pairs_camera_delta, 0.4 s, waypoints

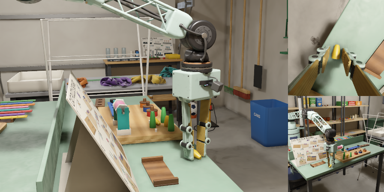R 154 160 1027, 1 98 20, -82 13 -55, 37. Base. Camera 396, -2 -98 -20

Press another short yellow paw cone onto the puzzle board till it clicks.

position x=+0 y=+0 z=+0 rotation rx=-0.3 ry=+0.2 rz=-0.8 grip=-37 | base forward=+0 left=+0 turn_left=+0.0
